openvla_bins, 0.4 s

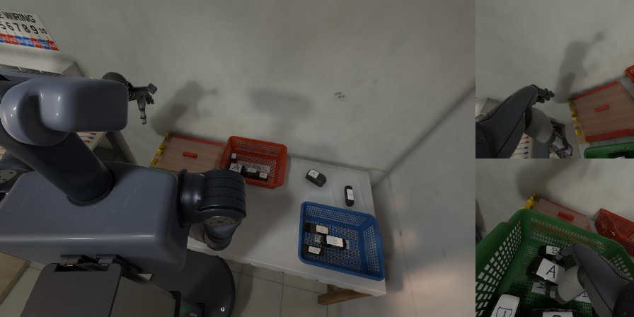R -366 195 1081, -25 49 84, 43 -72 55, 39, tips 15 19 124, 23 73 126, 7 73 125, -10 40 59, -21 40 53. L -363 -191 897, -2 60 80, 1 80 -60, 96, tips 15 12 123, 21 -106 124, 4 -106 125, -13 -107 122, -28 -104 102. Base. Camera 1780, 2 -60 -80

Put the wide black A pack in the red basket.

139 91 89 128 127 127 65 128 128 128 129 128 128 128 128 128 127 129 126 128 129 126 128 128 128 128 128 128 255 128 128 128 128 128 128 128 128 128 128 128 128 128 128 128 128 128 128
